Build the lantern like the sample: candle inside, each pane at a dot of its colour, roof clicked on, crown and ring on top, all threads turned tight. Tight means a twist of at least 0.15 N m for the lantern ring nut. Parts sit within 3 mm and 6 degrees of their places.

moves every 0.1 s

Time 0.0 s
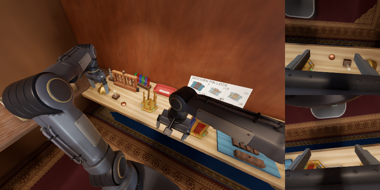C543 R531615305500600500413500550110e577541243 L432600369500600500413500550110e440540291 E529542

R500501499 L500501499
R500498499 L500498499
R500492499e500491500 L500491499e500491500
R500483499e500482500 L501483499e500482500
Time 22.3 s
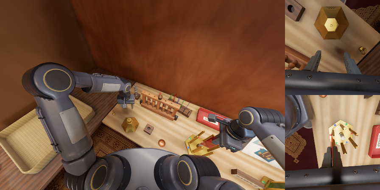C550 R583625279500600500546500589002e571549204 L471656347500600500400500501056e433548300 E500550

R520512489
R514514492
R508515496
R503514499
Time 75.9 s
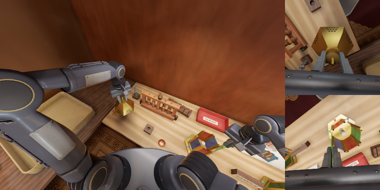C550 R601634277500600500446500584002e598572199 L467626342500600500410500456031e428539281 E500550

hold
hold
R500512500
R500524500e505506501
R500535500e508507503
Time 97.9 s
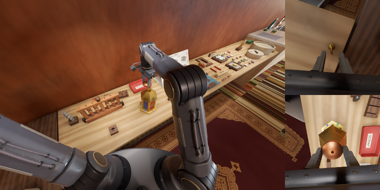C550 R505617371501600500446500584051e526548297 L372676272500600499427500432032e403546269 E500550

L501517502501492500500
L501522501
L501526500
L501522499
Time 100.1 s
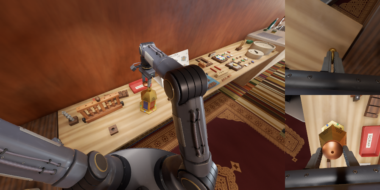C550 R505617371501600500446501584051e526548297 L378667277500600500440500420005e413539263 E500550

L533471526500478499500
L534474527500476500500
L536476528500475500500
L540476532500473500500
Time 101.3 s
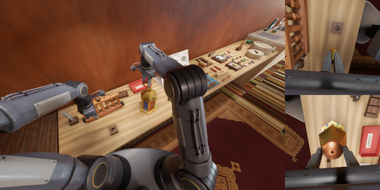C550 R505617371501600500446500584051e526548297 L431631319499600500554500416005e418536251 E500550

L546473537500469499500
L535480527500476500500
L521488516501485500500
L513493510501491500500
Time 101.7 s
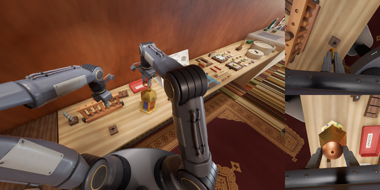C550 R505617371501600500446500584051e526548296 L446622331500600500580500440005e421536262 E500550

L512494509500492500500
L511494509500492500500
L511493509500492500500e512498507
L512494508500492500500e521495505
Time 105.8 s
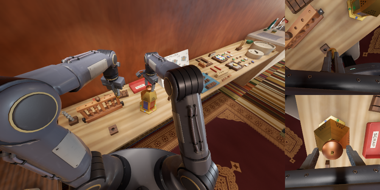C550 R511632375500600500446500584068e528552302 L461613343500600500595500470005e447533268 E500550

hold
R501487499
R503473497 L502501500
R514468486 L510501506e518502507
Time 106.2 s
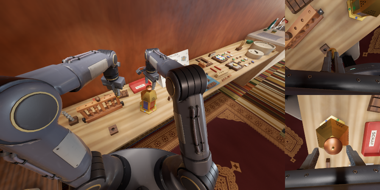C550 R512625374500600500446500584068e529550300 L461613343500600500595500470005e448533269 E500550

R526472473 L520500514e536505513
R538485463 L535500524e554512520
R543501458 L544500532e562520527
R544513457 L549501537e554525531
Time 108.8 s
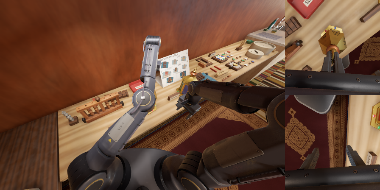C550 R562640325500600500446500584068e565534263 L512613381500600500595500470005e500585310 E500550

L498502493
L497506488e516499484
R500500499 L497509485e519497479
L497512485e517497480
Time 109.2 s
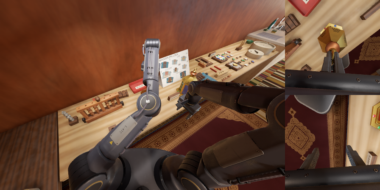C550 R562640325500600500446500584068e565534263 L511616376500600500595500470005e505585304 E500550

L497514489e513497484
L499515494e507498490
L499514497
L499513498
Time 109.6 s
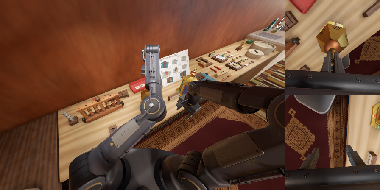C550 R562640325500600500446500584068e565534263 L511622374500600500595500470005e509584299 E500550

L499507499
hold
hold
L499501500
L499498500
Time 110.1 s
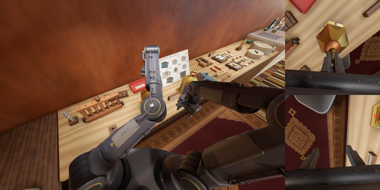C550 R562640325500600500446500584068e565534263 L511622374500600500595500469005e509585299 E500550

L499497499
L499498498
L500503498
L500507498
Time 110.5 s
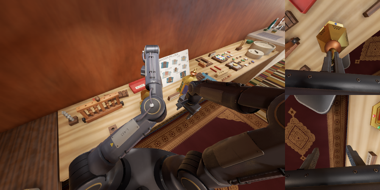C550 R562640325500600500446500584068e565534263 L510622374500600500595500470005e509584299 E500550

hold
hold
L499501499
L499498499
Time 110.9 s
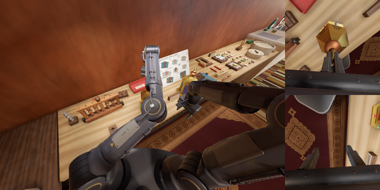C550 R562640325500600500446500584068e565534263 L510622374500600500595500470005e509584298 E500550

L500497500
L501498501
L500503501
L499507500
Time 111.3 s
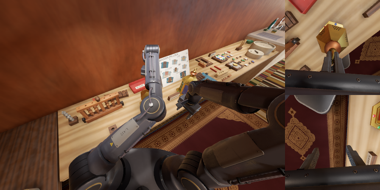C550 R562640325500600500446500584068e565534262 L511622375500600500595500470005e509584299 E500550

hold
L500504499
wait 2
L500501499
L500498499
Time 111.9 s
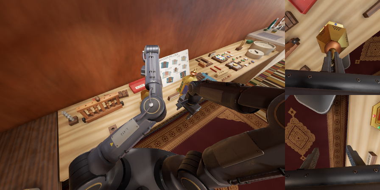C550 R562640325500600500446500584068e565534263 L511622375500600500595500470005e509584299 E500550

L500497498
L500498498
L500503498
L500507499
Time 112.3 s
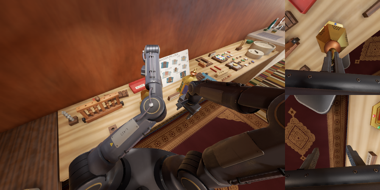C550 R562640325500600500446500584068e565534262 L511622374500600500595500470005e509584299 E500550

L500506499
hold
hold
hold
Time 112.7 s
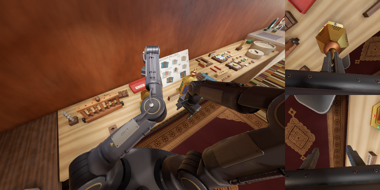C550 R562640325500600500446500584068e565534262 L511623374500600500595500470005e509584299 E500550

L500502498500524500500
L500503498500549500500
L500503498500561500500
L500503498500562500500
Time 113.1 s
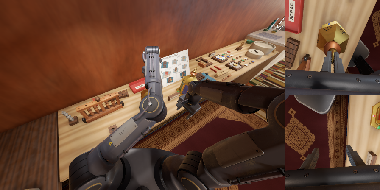C550 R562640325500600500446500584068e565534263 L511623375500600500556500417005e508582298 E500550

L500503498500561500500
L500503498500561500500e499495498
L500503498500561500500
L500503498500561500500e499496498
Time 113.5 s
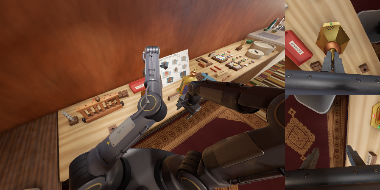C550 R562640325500600500446500584068e565534263 L511623375500600500472500404005e507579298 E500550

L500503498500562500500
L500503498500562500500e498495499
L500503498500562500500
L500503498500562500500e498495499
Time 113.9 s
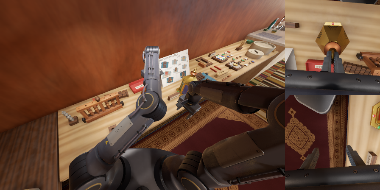C550 R562640325500600500446500584068e565534262 L511623375500600500408500461005e506576297 E500550

L500503498500561500500
L500503498500561500500
L500503498500561500500e497494499
L500503498500561500500
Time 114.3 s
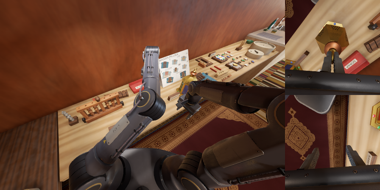C550 R562640325500600500446500584068e565534263 L511623375500600500412500547005e504573297 E500550

L500503498500562500500
L500503498500561500500e496494499
L500503498500561500500
L500503498500561500500
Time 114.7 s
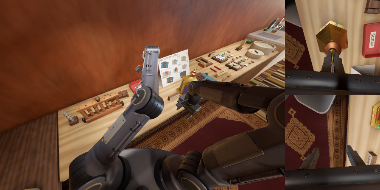C550 R562640325500600500446500584068e565534263 L511623375500600500480500598005e501571297 E500550

L500503498500563500500e495493499
L500503498500561500500
L500503498500560500500
L500503498500561500500e494494500
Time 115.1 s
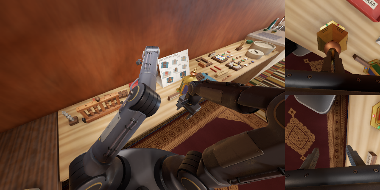C550 R562640325500600500446500584068e565534263 L511623375500600500563500577005e498567297 E500550

L500503498500562500500
L500503498500558500500
L500503498500544500500
L500503498500528500500e499498500
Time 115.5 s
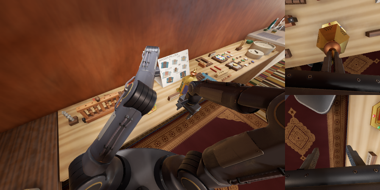C550 R562640325500600500446500584068e565534263 L511623375500600500599500517005e495564298 E500550

L500503498500520500500
L500503498500518500500
L500503498500518500500e493495501
L500504498500518500500e478487506
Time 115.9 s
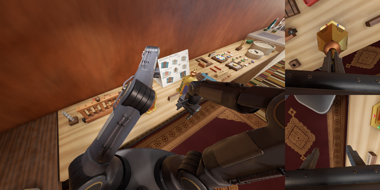C550 R562640325500600500446500584068e565534263 L511623375500600500600500490005e494563298 E500550

L500504498500517500500e464483511
L500504498500516500500e460486514
L500504498500516500500e462491516
L500504498500516500500e463496517
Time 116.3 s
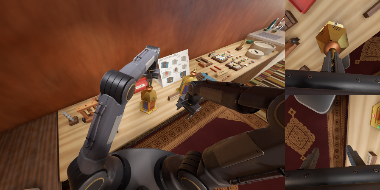C550 R562640325500600500446500584068e565534263 L511623375500600500595500467005e478558304 E500550

L500504498500515500500e464501519
L500504497499515500500e465507521
L500504497499516500500e465512523
L501504497499516500500e466519525
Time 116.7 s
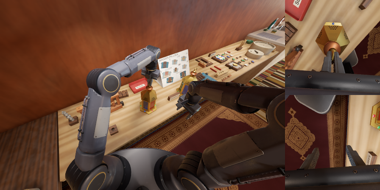C550 R562640325500600500446500584068e565534263 L511623375500600500587501450005e464560312 E500550

L500504498500514500537e470523525
L500503498500509499500e480516516
hold
hold
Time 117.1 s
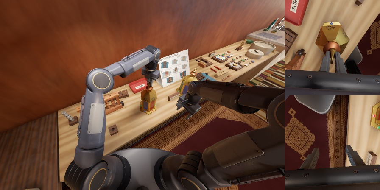C550 R562640325500600500446500584068e565534262 L511623374500600500579500439011e456566319 E500550

hold
L499501500500500500500
hold
hold
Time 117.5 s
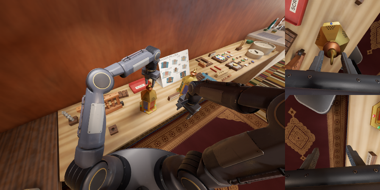C550 R562640325500600500446500584068e565534263 L511624374500600500579500439042e456566319 E500550

hold
hold
L500499499500475500500
L500498500500450500500
L500498500500439500500
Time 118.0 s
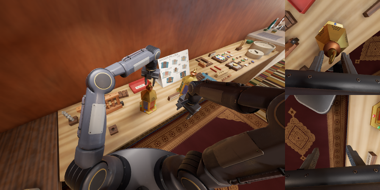C550 R562640325500600500446500584068e565534263 L511623375500600500598500480042e457565318 E500550

L500500499500439500500
L499500499500437500500
L500500498501438500500
L499500499501439500500
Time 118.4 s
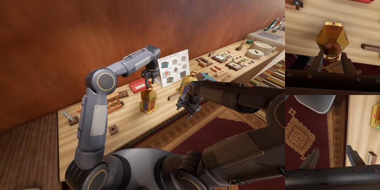C550 R562640325500600500446500584068e565534263 L511623375500600500583500556042e460562316 E500550

L499501499500439500500
L499501499500438500500
L500501499500439500500
L500500499500439500500
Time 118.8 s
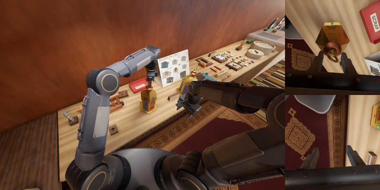C550 R562640325500600500446500584068e565534263 L511623375500600500497500600042e463560313 E500550

L500500499500440500500
L500500499500440500500
L499501499500439500500
L499501499500439500500
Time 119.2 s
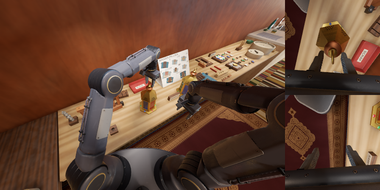C550 R562640325500600500446500584068e565534263 L511623375500600500421500561042e466559311 E500550

L500501499500438500500
L500500499500438500500
L500500499500438500500
L499501499500438500500
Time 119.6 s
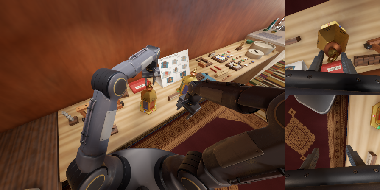C550 R562640325500600500446500584068e565534263 L511623375500600500403500476042e470558308 E500550

L500501499501438500500
L499501499501438500500
L500500498500438500500
L499500499500439500500
